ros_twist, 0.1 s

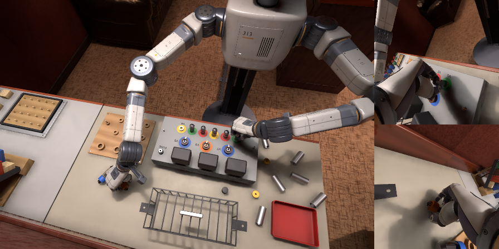R 743 -438 14, 0 -1 -100, 77 -64 0, 25, tips 15 19 124, 15 75 126, 6 43 74, -10 40 66, -21 39 60. L 454 -4 102, 12 -13 -98, 61 79 -3, 6, tips 14 -32 123, 16 -61 124, 7 -45 63, -10 -43 56, -22 -42 51. Base. Camera 837 -103 854, -45 -14 -88, -23 97 -4

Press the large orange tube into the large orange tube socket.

right_twist: {linear: {x: 0.000, y: 0.000, z: 0.000}, angular: {x: 0.00, y: 0.00, z: 0.00}}
right_gripper: {position: 0.025}
right_thumb: {thumb_x: 0.000, thumb_y: 0.000, thumb_z: 0.000}
right_index: {index_x: 0.000, index_y: 0.000, index_z: 0.000}
right_middle: {middle_x: 0.000, middle_y: 0.000, middle_z: 0.000}
right_ring: {ring_x: 0.000, ring_y: 0.000, ring_z: 0.000}
right_little: {little_x: 0.000, little_y: 0.000, little_z: 0.000}
left_twist: {linear: {x: 0.004, y: 0.002, z: 0.024}, angular: {x: 0.00, y: 0.00, z: 0.00}}
left_gripper: {position: 0.000}
left_thumb: {thumb_x: 0.000, thumb_y: 0.000, thumb_z: 0.000}
left_index: {index_x: 0.000, index_y: 0.000, index_z: 0.000}
left_middle: {middle_x: 0.000, middle_y: 0.000, middle_z: 0.000}
left_ring: {ring_x: 0.000, ring_y: 0.000, ring_z: 0.000}
left_little: {little_x: 0.000, little_y: 0.000, little_z: 0.000}
cmd_vel: {linear: {x: 0.000, y: 0.000}, angular: {z: 0.00}}
